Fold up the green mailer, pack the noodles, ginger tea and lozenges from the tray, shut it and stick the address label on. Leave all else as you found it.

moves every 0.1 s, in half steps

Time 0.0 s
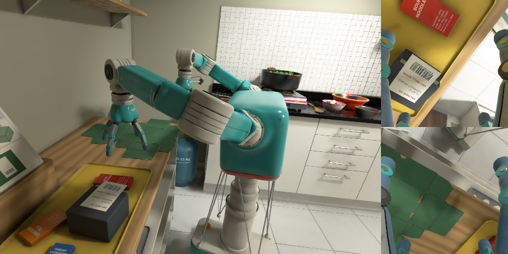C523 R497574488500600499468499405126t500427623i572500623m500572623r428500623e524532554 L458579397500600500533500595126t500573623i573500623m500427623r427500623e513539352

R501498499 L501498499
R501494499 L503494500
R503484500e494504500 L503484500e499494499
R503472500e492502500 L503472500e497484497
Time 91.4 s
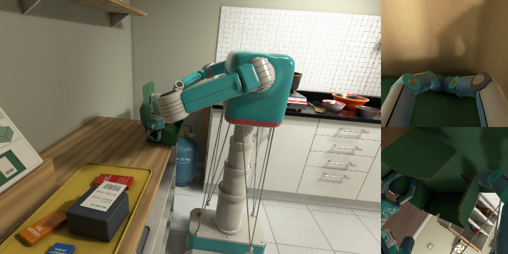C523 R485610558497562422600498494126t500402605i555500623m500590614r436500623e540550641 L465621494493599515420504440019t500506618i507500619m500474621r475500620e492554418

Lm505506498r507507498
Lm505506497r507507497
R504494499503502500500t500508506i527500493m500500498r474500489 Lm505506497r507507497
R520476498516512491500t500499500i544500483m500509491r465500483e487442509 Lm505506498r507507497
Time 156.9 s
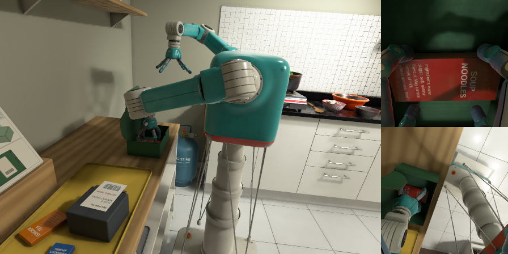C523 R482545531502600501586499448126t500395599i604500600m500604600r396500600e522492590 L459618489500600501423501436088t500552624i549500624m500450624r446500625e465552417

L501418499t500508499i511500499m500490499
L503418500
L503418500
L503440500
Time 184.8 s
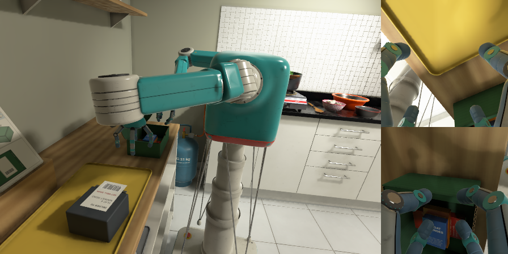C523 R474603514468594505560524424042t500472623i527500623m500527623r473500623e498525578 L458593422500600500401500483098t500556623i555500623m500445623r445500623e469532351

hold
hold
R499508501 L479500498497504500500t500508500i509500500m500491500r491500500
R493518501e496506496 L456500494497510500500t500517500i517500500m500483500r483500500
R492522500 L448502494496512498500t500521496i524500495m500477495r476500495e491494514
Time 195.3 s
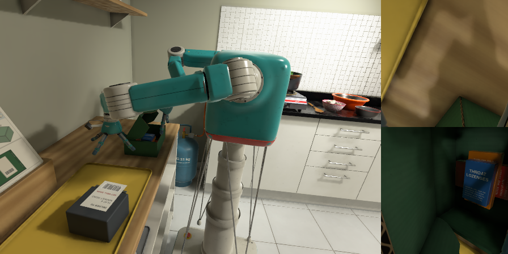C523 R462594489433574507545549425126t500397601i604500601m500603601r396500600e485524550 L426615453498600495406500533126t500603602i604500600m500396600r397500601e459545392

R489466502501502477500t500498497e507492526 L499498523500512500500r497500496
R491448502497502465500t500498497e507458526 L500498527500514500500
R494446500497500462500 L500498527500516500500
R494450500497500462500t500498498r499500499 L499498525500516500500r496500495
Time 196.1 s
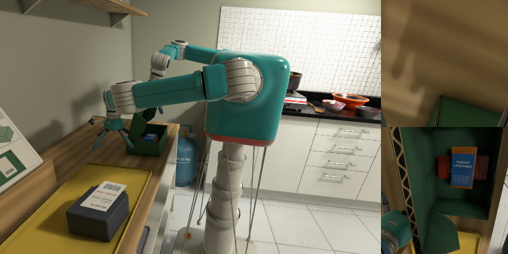C523 R459578489481598504562515423126t500396600i604500600m500603601r396500601e487515557 L425615464498600496413500550126t500603602i604500600m500396600r397500601e460545404

R492486500497500465500 Lr497500495
R492488500497500465500
R492490500496500463500 Lr495500494
R493490501496500463500e491508476
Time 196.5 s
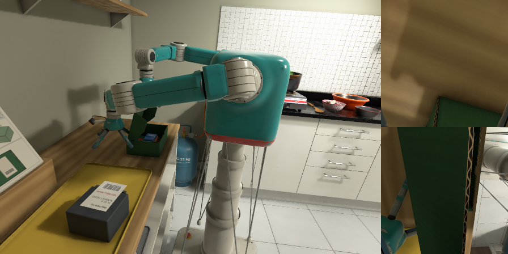C523 R457577489510600500563494423126t500396600i604500600m500603601r396500600e486517553 L425615464497600496414500551126t500603602i604500600m500396600r396500600e460545404

R491490502497500465500e491502473 Lr495500493e500498503
R493488501497500465500 Lr497500495
R493490501497500467500 Lr498500497
R496494501498500480500
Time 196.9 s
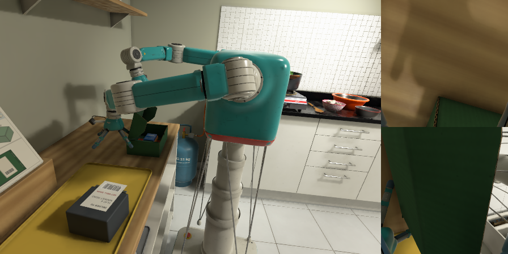C523 R456575490532595498560478423126t500396600i604500600m500604601r396500600e484519547 L425615464497600496414500551126t500603602i604500600m500396600r396500600e460545404

Lr499500498
Lr498500498
hold
R500498497 L501496499500498500500
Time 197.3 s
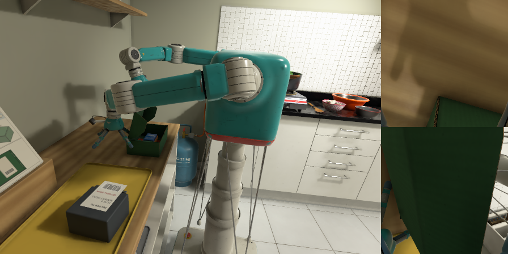C523 R456575490535594498559476423126t500395599i604500600m500604601r396500600e484520546 L425615464497600496414500551126t500603602i604500600m500396600r396500601e460545404

R494500497501500499500 L505496490500494500500
L508496482500492500500
L506498483500494500500
hold
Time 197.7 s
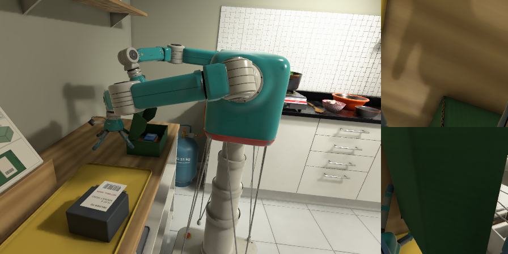C523 R455575489536593498559476423126t500395599i604500600m500604601r396500600e483520544 L426615461498600496412500547126t500603602i604500600m500396600r396500600e460545401

R501498501
hold
hold
Le496482504
L501496501e493464510
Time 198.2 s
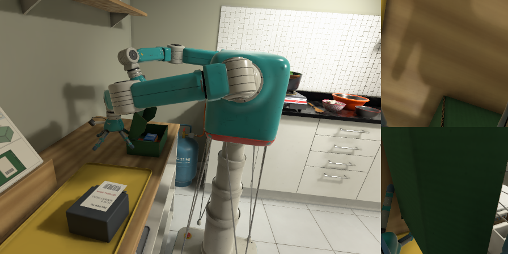C523 R455575489536593498559476423126t500395599i604500600m500604601r396500600e483520544 L426615462498600496412500547126t500603602i604500600m500396600r396500600e459544401

Le492458512
Le494458514
Le497458514
L500496500e498460521
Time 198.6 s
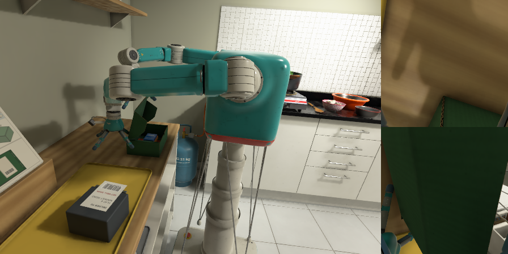C523 R455575489536593498559476423126t500395599i604500600m500604601r396500600e483520544 L426615462498600496412500547126t500603602i604500600m500396600r396500600e458534404

Le501460521
R492506497499496499500 L504496499500498500500
R479516492499492496500 L506496497500496500500
R495524491 L504496496500496500500
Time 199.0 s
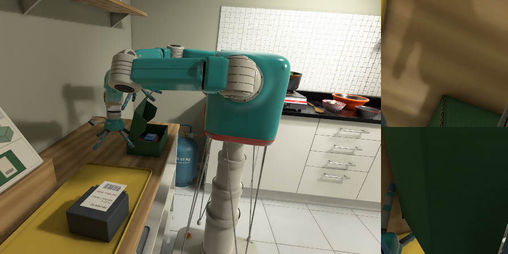C523 R453577489538593499561474425126t500395599i604500600m500604601r396500600e483521541 L426615461498600496411500545126t500603602i604500600m500396600r396500600e458529407

R521530494500498500500
R537534499500500503500m500501498
R540536499500500503500i502500498
R531542498500500511500m500502498
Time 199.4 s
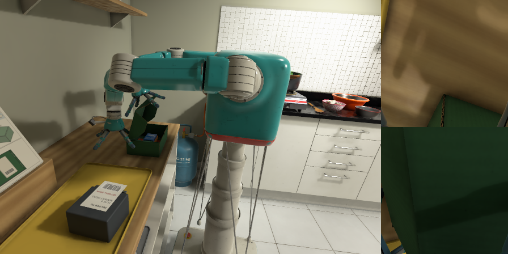C523 R459584488537593499562475426126t500395599i604500601m500604600r396500600e483525544 L426615461498600496411500545126t500603602i604500600m500396600r396500600e458529407

R526546498501500521500
R521546499502500526500i503500496m500502497
R516546499502500528500m500503496
R508546500502500531500i503500496
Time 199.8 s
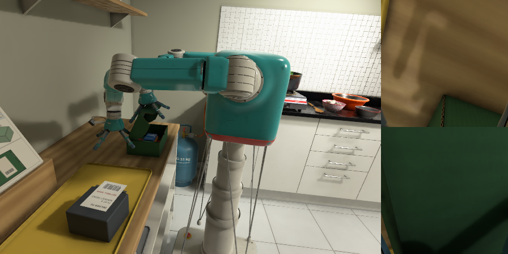C523 R463594487520598501566487426126t500395599i604500600m500604600r396500600e485527550 L426615461498600496411500545126t500603602i604500600m500396600r396500600e458529407

R501544501502500531500
R500530500501500521500i503500496m500503496
hold
hold
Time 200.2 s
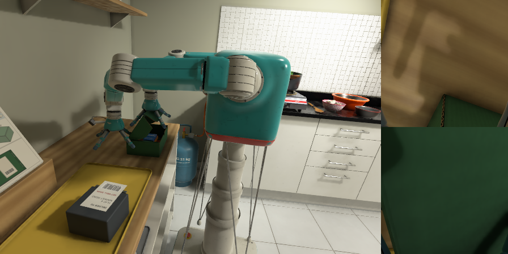C523 R463600488504600501567498426126t500395599i604500600m500604600r396500600e485528552 L426615461498600496411500545126t500603602i604500600m500396600r396500600e458529407

Ri503500495 L501500501500500500500
R499500501
R496482501499500496500m500503495 L501498499r498500497
R490458501499500490500i503500495
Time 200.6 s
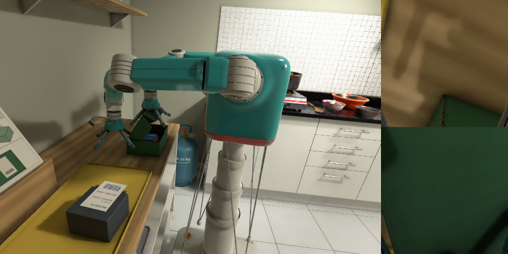C523 R462598488506600501567497425126t500395599i605500599m500605599r396500600e485527552 L426615461498600496410500544126t500603602i604500600m500396600r396500600e458529407

R487442501499500484500
R492438500498500483500m500502497 Lr498500497
R493436498498500480500 Lr498500497
R494436500498500477500m500501499 Lr498500497
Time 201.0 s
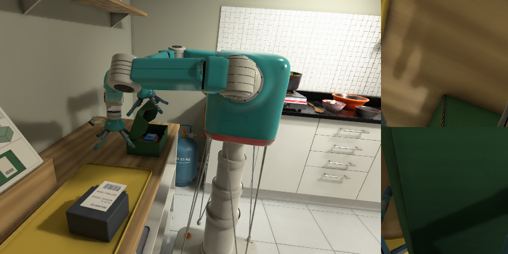C523 R460584488520598500565486425126t500395599i605500599m500604600r396500600e485522550 L426615461498600496411500545126t500603602i604500600m500396600r397500602e458529406

R497454500499500484500
R500480500499500493500i501500498
Ri501500499
Ri501500499
hold
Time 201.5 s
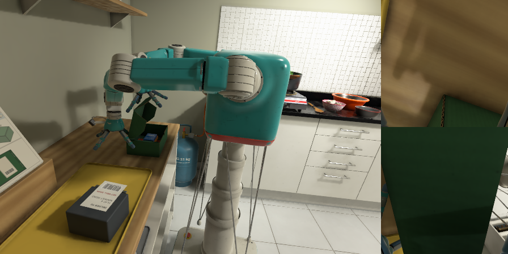C523 R460580488526597499564482425126t500395599i604500601m500604600r396500600e484520549 L426615461498600496411500545126t500603602i604500600m500396600r398500602e458529406

R487496501502500490500
R472494502501500477500
R465500500499500479500
R469506502498500489500
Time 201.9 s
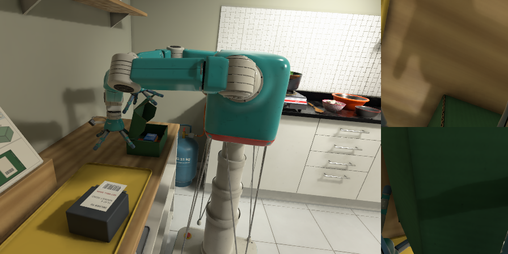C523 R455580488537593499561475425126t500395599i604500600m500604600r396500600e483523542 L426615461498600496411500545126t500603602i604500600m500396600r398500602e458529406

R481506504
R494502503500500500500
R500500500
Ri502500497m500502497
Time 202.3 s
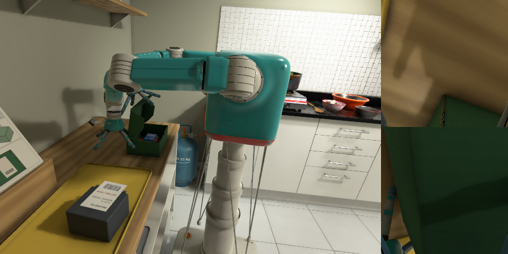C523 R452581488539592499561473425126t500395599i604500600m500604600r396500601e483524540 L426615461498600496411500545126t500603602i604500600m500396600r398500602e458529406

hold
Ri502500497m500502497
R508494500
R518488499i503500496m500503496r498500497
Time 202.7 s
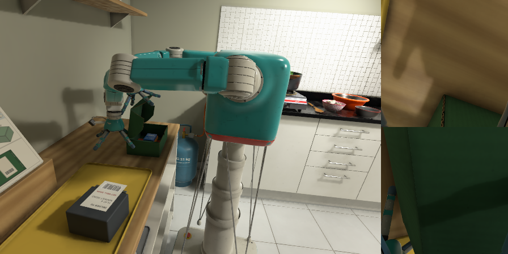C523 R453581488538592499561474425126t500395599i604500600m500604601r396500601e483523540 L426615461498600496410500545126t500603602i604500600m500396600r398500602e458529406

R514486498m500502497r498500498
R504488499i502500497m500502498
R492496500i501500498
R482504501i501500499
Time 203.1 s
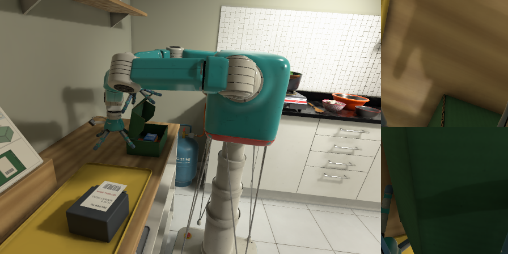C523 R453580488538592498561473425126t500395599i604500601m500604601r396500600e483523541 L426615461498600496410500545126t500603602i604500600m500396600r398500602e458529406

R484504501
Ri502500498
Ri502500497
Rr497500496
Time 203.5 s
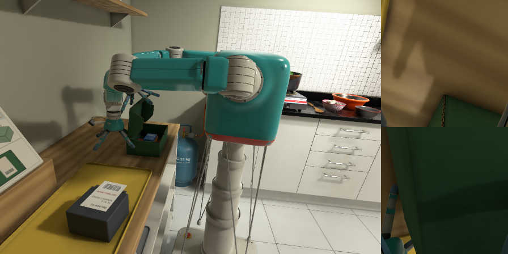C523 R451580488539592499561473425126t500395599i604500600m500604600r397500601e483523539 L426615461498600496410500545126t500603602i604500600m500396600r398500602e458529406

Rm500502497
R510506499i502500497r496500495
R523516498500500503500i503500496m500502498r496500494
R533522497500500506500r497500496
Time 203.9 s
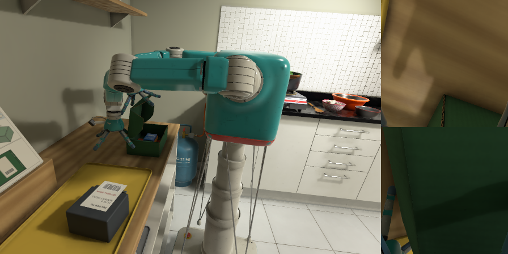C523 R452581488538592499561474425126t500395599i604500600m500604600r396500600e483524541 L426615461498600496410500545126t500603602i604500600m500396600r398500602e458529406

R534524499500500506500i503500496m500502497r499500498 Lr496500495
R534524499501500504500m500503496r499500499
R531522498501500504500i503500496 Lr495500494
R516504499499500501500
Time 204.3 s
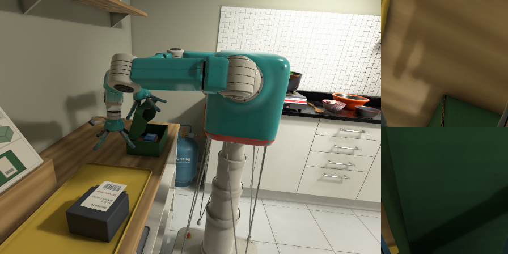C523 R460588488534594499562477425126t500395599i604500600m500604600r396500601e484526546 L426615461498600496410500544126t500603602i604500600m500396600r396500601e458529406

R494476500499500496500 Lr496500494
R482460501500500494500
R482458501500500494500i504500495m500501498 Lr496500494
R479464501499498496500i502500497m500501499
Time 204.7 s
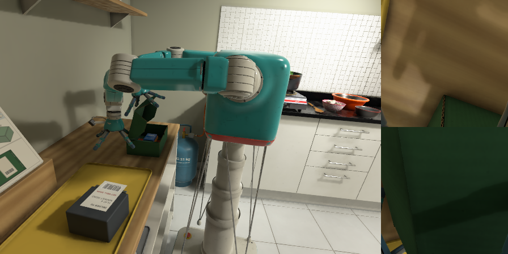C523 R457581488537593499561475425126t500395599i604500600m500604600r396500600e483523544 L426615461498600496410500544126t500603602i604500600m500396600r395500599e458529406

R474472502i502500498 Lr497500495
R482482501i501500498
hold
R500496500 Lr498500497
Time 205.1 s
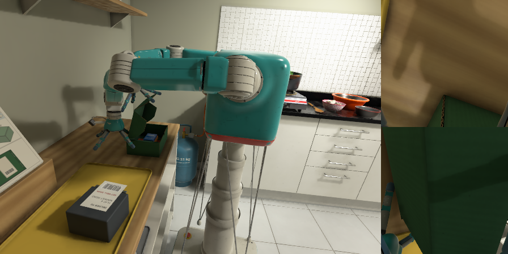C523 R453578488538592498561473426126t500395599i603500601m500604600r396500600e483521541 L426615461498600496410500544126t500603602i604500600m500396600r395500599e458529406

Ri502500498
Lr498500497
R504506499 Lr498500497
R506520500500502500500 Lr498500498
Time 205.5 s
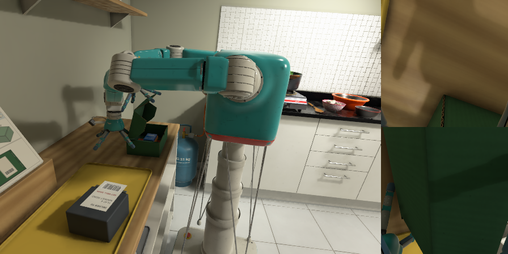C523 R453578488538592499561474426126t500395599i604500601m500604600r396500600e483522541 L426615461498600496410500545126t500603602i604500600m500396600r396500600e458529406

R506520500
hold
Ri502500498
R500498500m500502498
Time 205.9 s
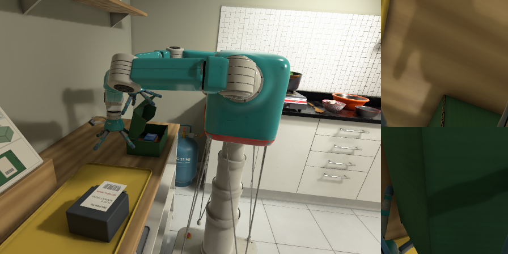C523 R454581488538592498561474425126t500395599i603500601m500604600r396500600e483523541 L426615461498600496410500545126t500603602i604500600m500396600r396500600e458529406

Ri502500497
Ri503500496m500503497 Lr499500498
R506502500m500503496
R518516499500500506500
